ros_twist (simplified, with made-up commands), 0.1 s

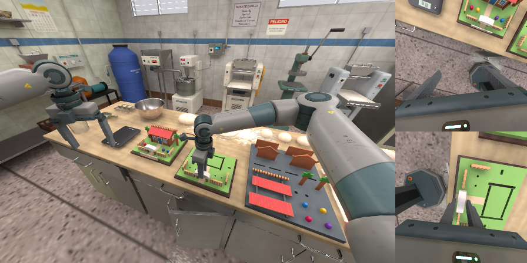R 536 -64 79, 0 0 -100, 89 -45 0, 31. L 575 366 252, 0 0 -100, 0 -100 0, 128. Base. Camera 144 -6 594, 81 -7 -58, -9 -100 0

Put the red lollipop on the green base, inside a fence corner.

right_twist: {linear: {x: -0.001, y: -0.010, z: 0.071}, angular: {x: 0.00, y: 0.00, z: 0.00}}
right_gripper: {position: 0.031}
left_twist: {linear: {x: 0.000, y: 0.000, z: 0.000}, angular: {x: 0.00, y: 0.00, z: 0.00}}
left_gripper: {position: 0.128}
cmd_vel: {linear: {x: 0.000, y: 0.000}, angular: {z: 0.00}}
